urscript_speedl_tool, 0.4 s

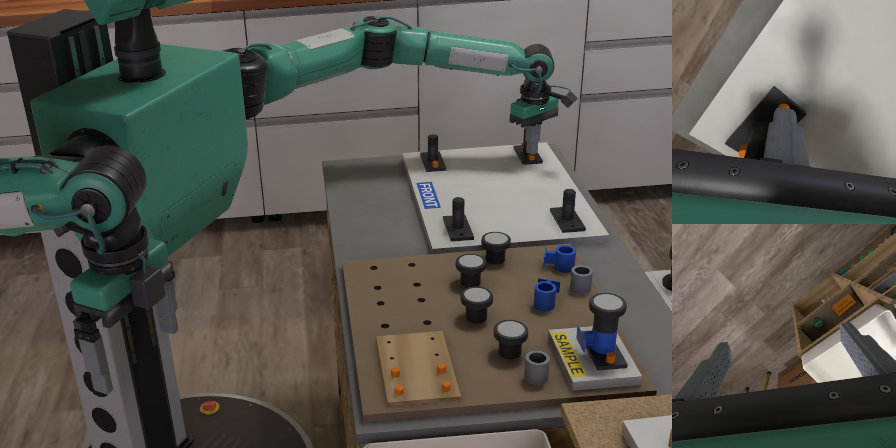R -260 610 831, 0 100 0, 46 0 89, 110. L 416 887 1941, 0 100 0, -83 0 -56, 0. Base. Camera 942, -3 48 88, 100 5 0

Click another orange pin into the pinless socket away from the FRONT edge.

speedl(in_tool([0.000, -0.001, 0.001, 0.00, 0.00, 0.00]), a=5) # right
rq_move(0) # right
speedl(in_tool([0.024, 0.033, -0.038, 0.00, 0.00, 0.00]), a=5) # left
rq_move(176) # left
set_base([0.000, 0.000, 0.000])
